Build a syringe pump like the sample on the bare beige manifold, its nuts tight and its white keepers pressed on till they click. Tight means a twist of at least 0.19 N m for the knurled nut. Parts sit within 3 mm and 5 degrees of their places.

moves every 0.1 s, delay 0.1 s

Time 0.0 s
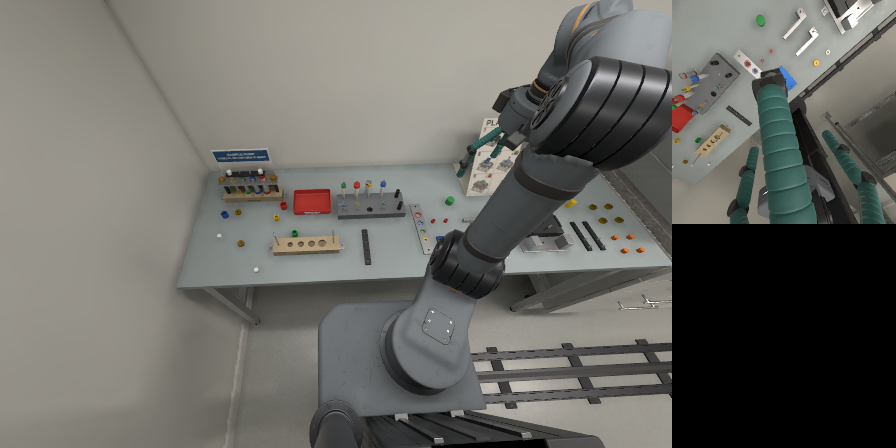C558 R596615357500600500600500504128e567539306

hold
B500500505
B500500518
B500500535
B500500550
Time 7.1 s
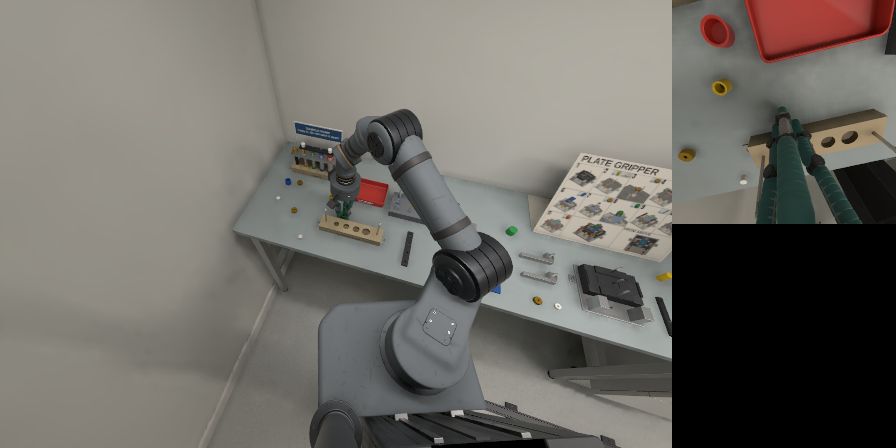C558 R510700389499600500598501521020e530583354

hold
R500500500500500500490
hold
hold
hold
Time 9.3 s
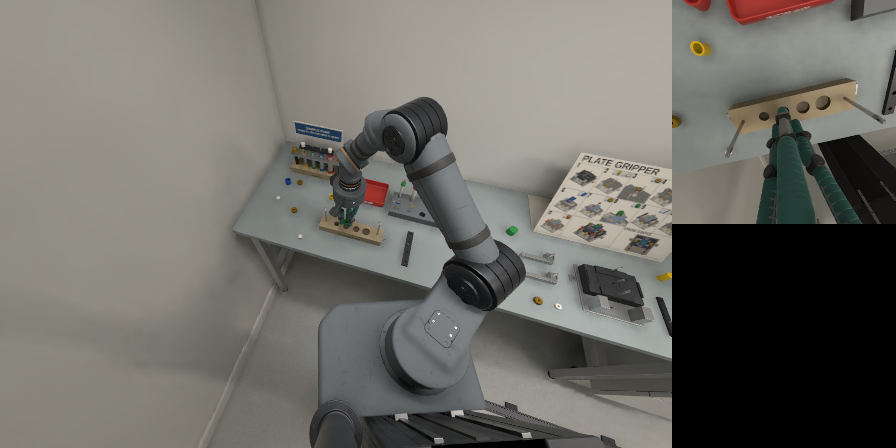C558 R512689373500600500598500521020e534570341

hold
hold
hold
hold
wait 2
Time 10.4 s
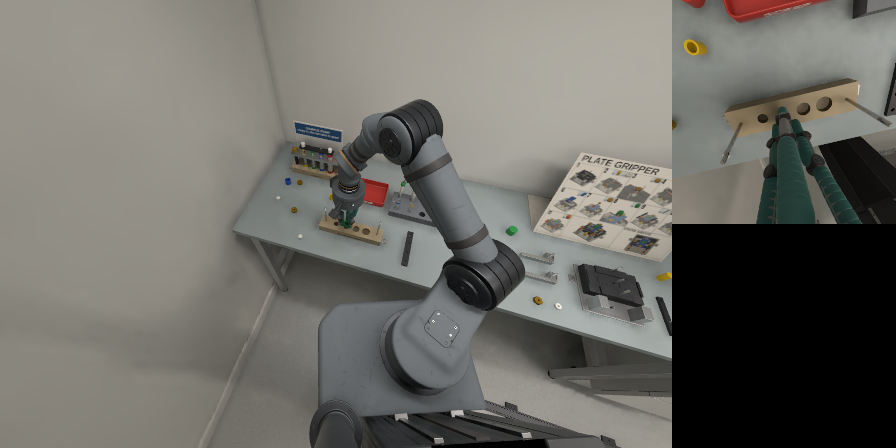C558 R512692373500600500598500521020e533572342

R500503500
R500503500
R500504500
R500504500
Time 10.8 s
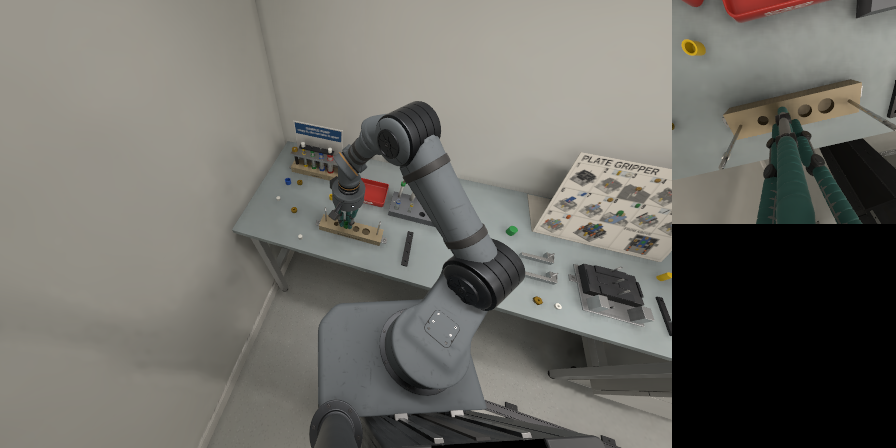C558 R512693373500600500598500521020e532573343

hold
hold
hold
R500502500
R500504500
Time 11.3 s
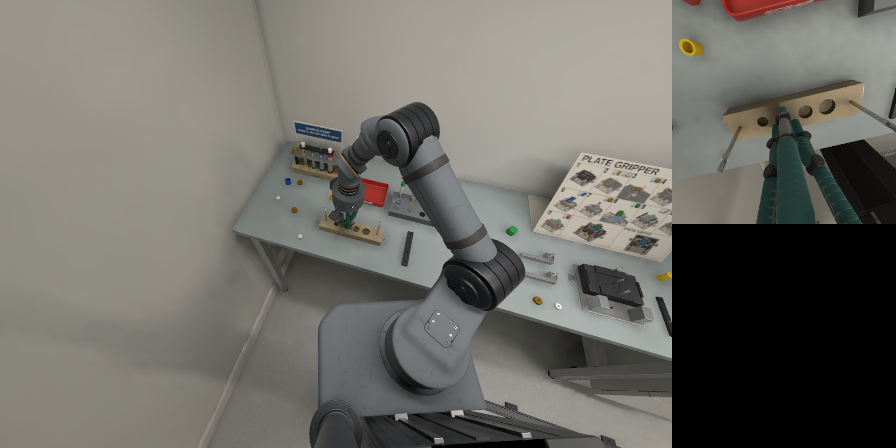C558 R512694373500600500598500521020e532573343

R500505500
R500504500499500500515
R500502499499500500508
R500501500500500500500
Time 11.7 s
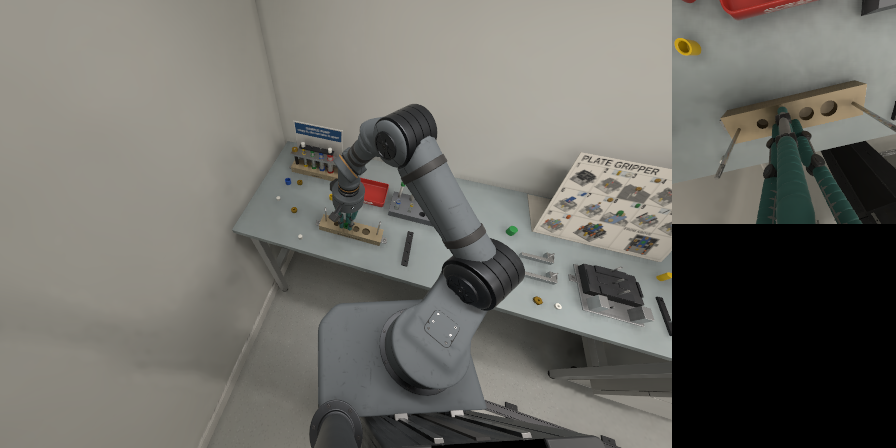C558 R512695373500600499598500521025e532575344

R500500500
hold
hold
hold
R500494500
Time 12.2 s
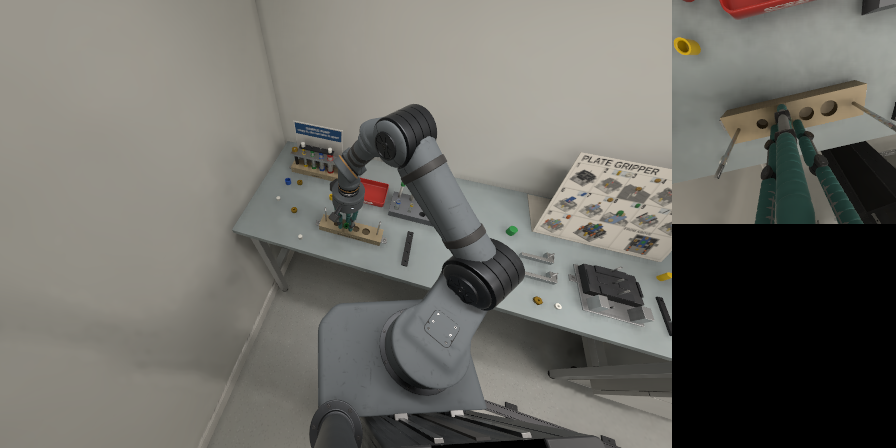C558 R512695373500600500598500521028e532575344

R500488501500500500507
R497488507
R494491515
R489495527
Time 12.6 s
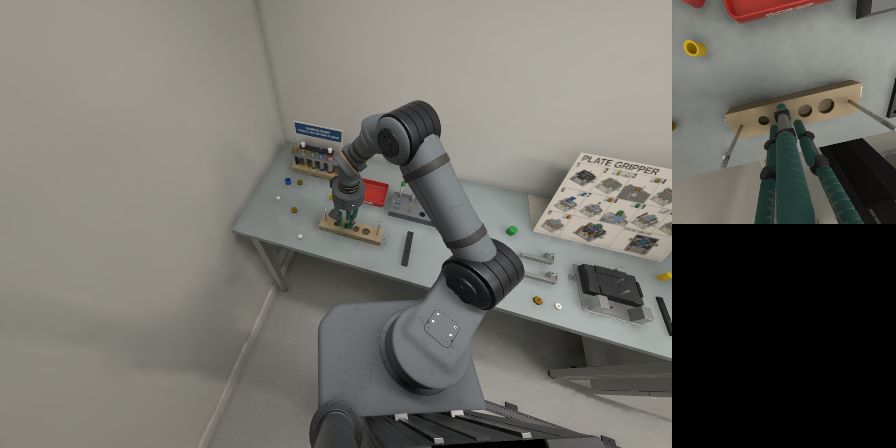C557 R511691376500600500598500521035e532572344

R486499537
R483502543
R483504545
R483504545
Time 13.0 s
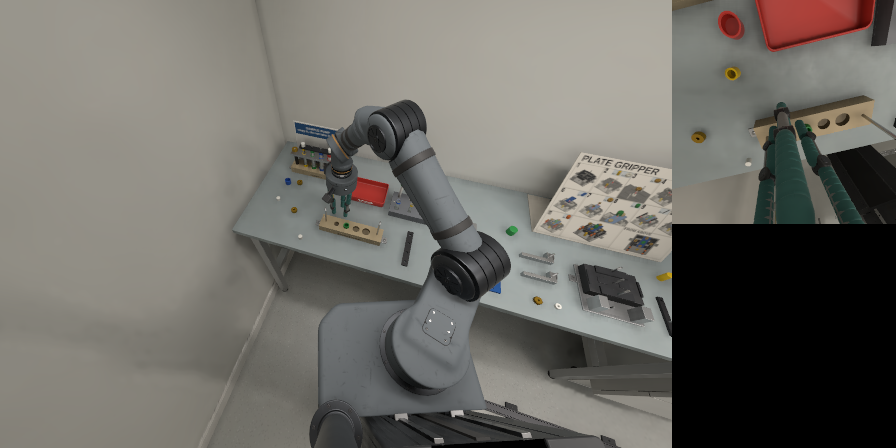C558 R505691392500600499598500521035e526580355

R483503544
R486503537
R490504527
R494505516
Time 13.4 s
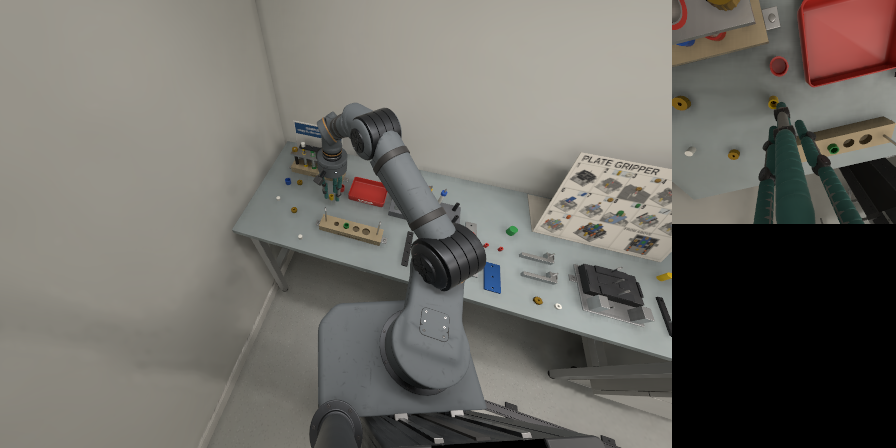C558 R499692409500600498598500521035e520591364

R497506508
R499505503
hold
hold
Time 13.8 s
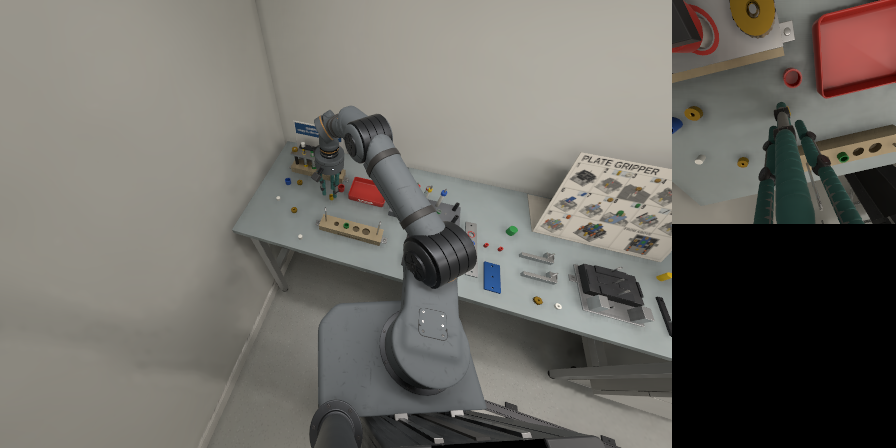C558 R497695412500600499598500521035e519593365

hold
hold
R500501500
hold
hold
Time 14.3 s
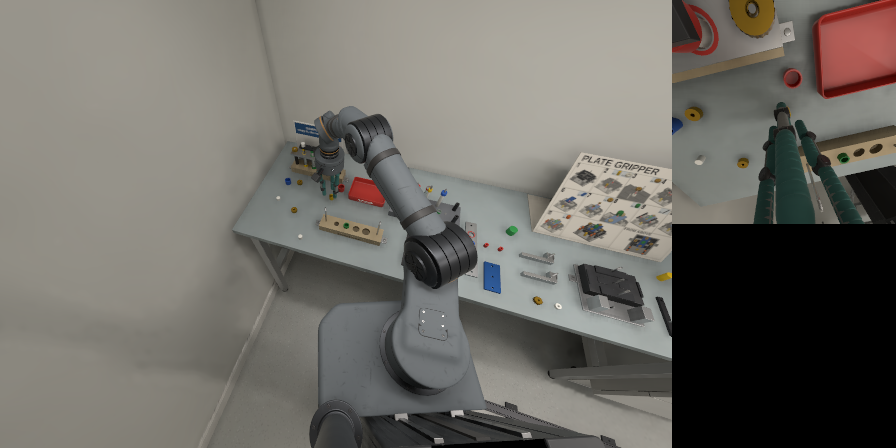C558 R497695412500600500598500521035e519593365

hold
R501504499501500501500
R502508499
R502510499
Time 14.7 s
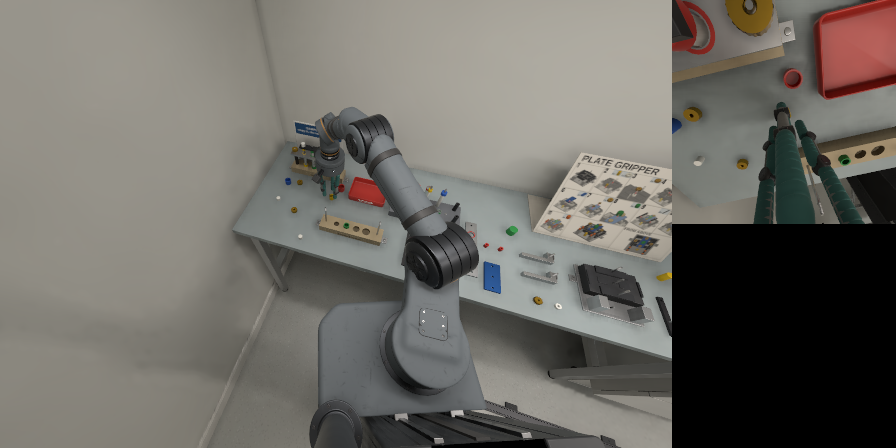C558 R498696412500600501598500521035e520594365

R501510499
R500507500
hold
hold
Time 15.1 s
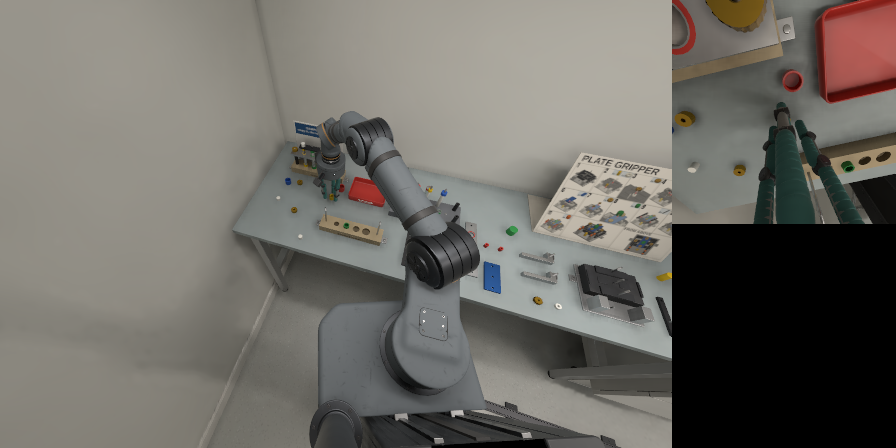C558 R498699412500600501598500521035e520595365

R500500500500500500475
hold
hold
hold
hold
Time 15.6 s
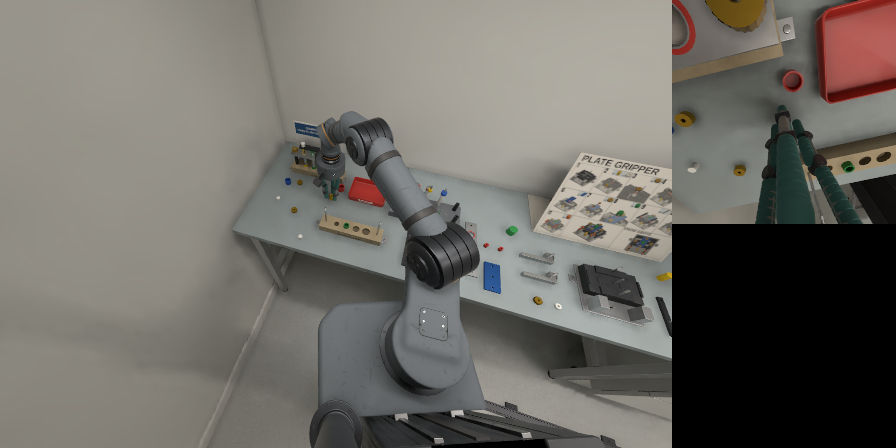C558 R498699412500600501598500521021e520595365

hold
hold
hold
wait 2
R500494500
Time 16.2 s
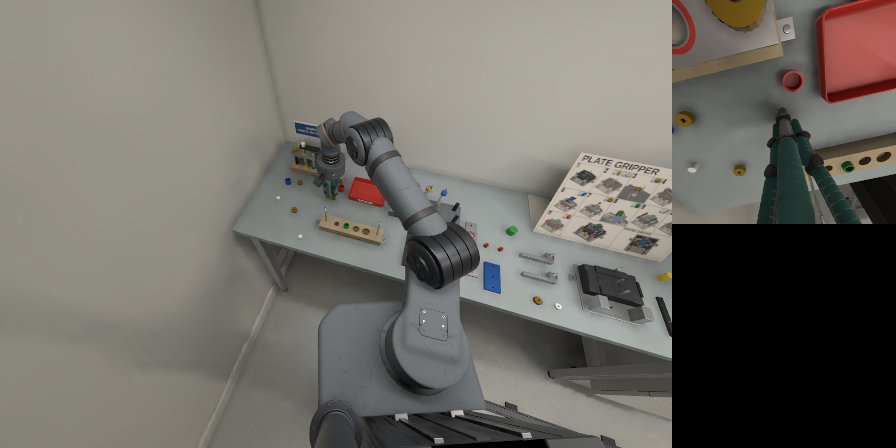C558 R498699412500600501598500521017e520595365

R500486500
R501477498
R501468495e505481493
R501459490
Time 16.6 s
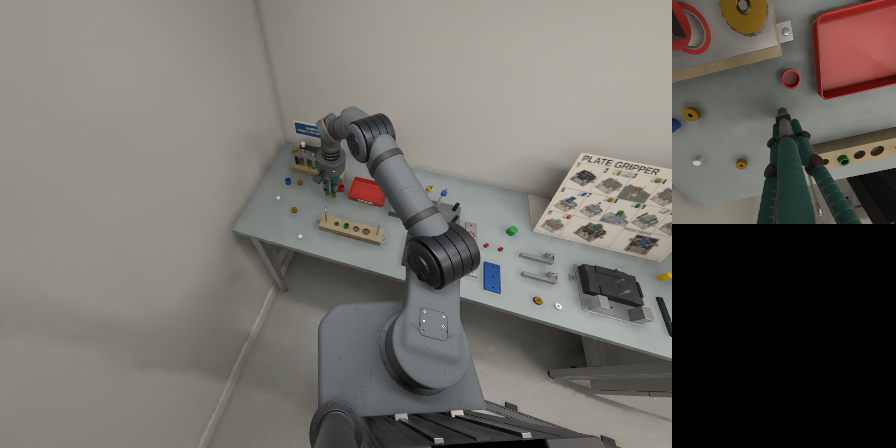C558 R498692411499600501598500521017e522589363

R502454486
R503453481
R503455477
R503459475
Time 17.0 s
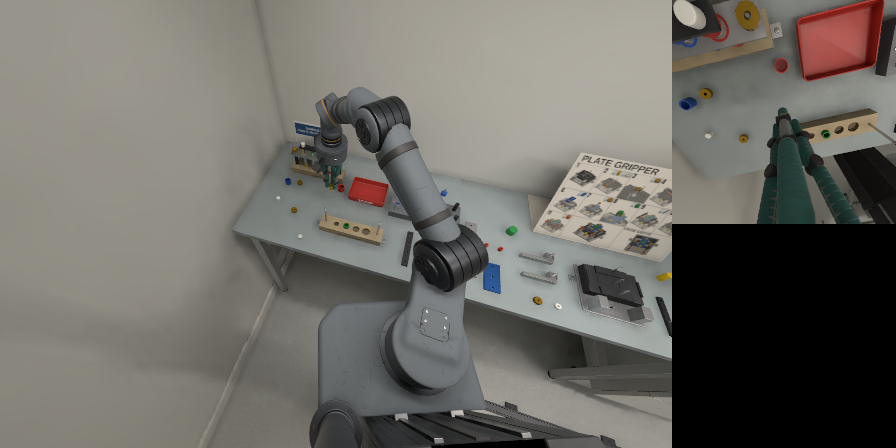C558 R499672404499600502598501521017e526573354

R504463475
R503472479
R502480483
R502484485
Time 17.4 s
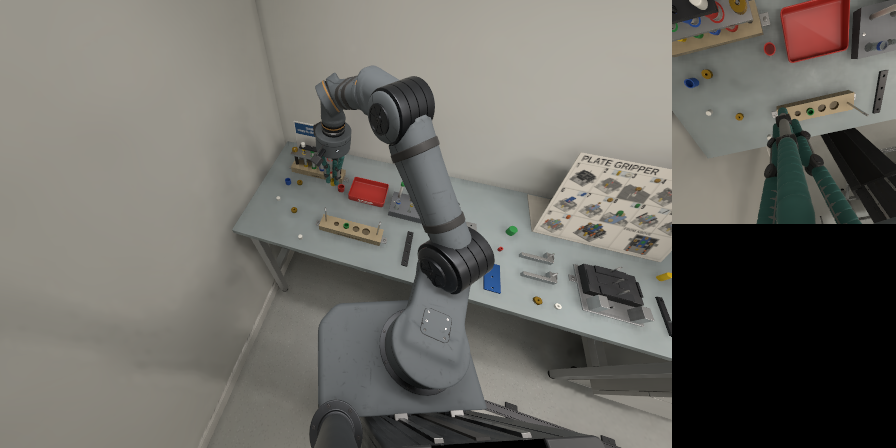C558 R500658396499600502598501521017e528564347

R502484483
R503487477
R504494473
R504509475
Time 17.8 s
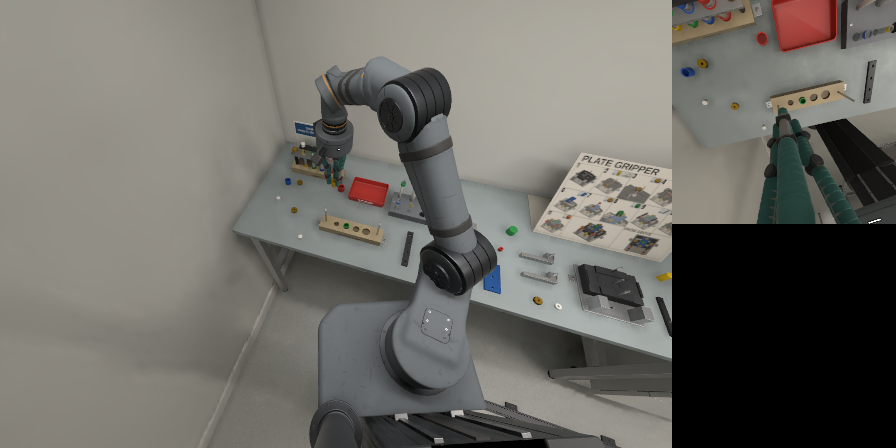C558 R501651386499600501598500521017e532556338

R503525480
R502539486
R501547490499500500500
R501550493e493523510
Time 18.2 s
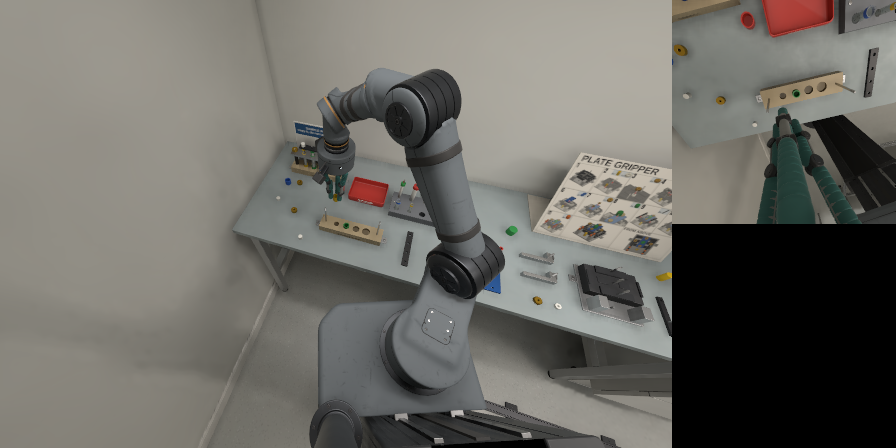C558 R502661379500600501598500521017e532558337

R501549496e493526511
R500543498e493524510
R500535499
R500523500
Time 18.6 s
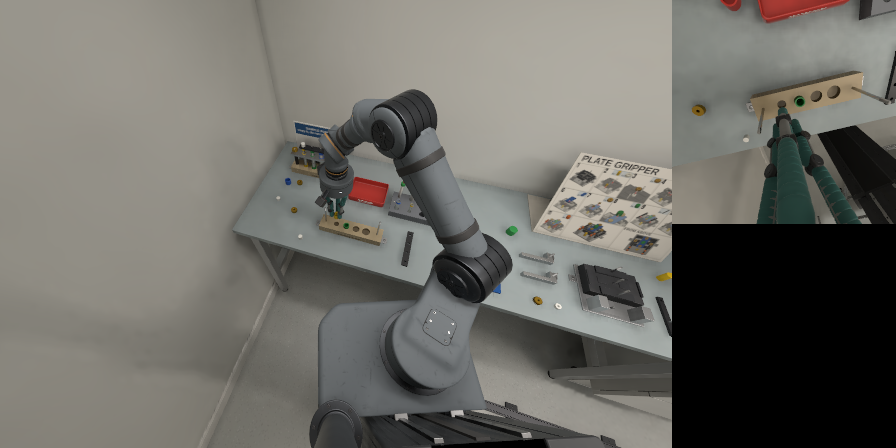C558 R502684376500600500598500521017e527570343

R500513500
R500506500
R500503500
hold
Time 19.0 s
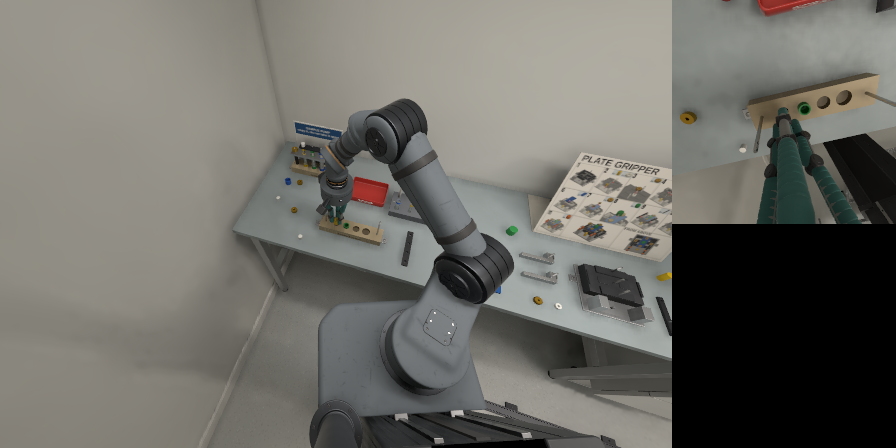C558 R502690376500600500598500521017e527572344

hold
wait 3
R500501501
hold
R500500500
